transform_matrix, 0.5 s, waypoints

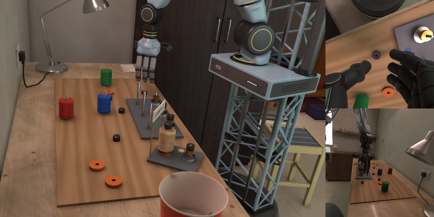R 403 -270 108, -1 0 -100, 63 78 0, 34, tips 0 -30 176, 30 28 178, 0 27 178, -30 28 178. Camera 1171 1009 623, -52 -75 -41, -85 52 11
matrix: -0.779 0.627 -0.006 0.403 0.627 0.779 0.002 -0.270 0.006 -0.002 -1.000 0.108; gripper: 0.034; thumb: 0.000 -0.030 0.176; index: 0.030 0.028 0.178; middle: 0.000 0.027 0.178; ring: -0.030 0.028 0.178

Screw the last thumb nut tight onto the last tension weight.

matrix: -0.849 0.529 -0.001 0.399 0.529 0.849 -0.002 -0.283 0.000 -0.002 -1.000 0.035
